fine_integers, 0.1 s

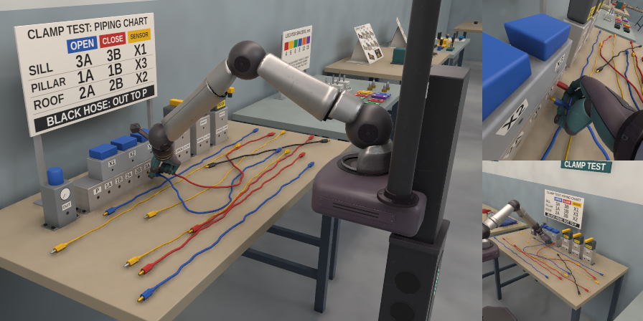R 731 28 26, 39 7 -92, 13 -99 -2, 3, tips 19 33 106, 18 58 108, 6 45 63, -10 43 56, -22 42 50. Base. Camera -234 1180 671, 46 -81 -37, -87 -50 2
73148,2778,2583,-30254,-1868,-6152,314,1945,3344,10610,1828,5837,10777,624,4478,6286,-1040,4305,5599,-2212,4176,5036,0,0,0

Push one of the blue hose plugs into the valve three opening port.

73751,2772,2594,-30248,-1873,-6167,0,1856,3945,10308,1928,5218,10476,626,4500,6276,-1050,4312,5608,-2161,4156,5055,20,17,5
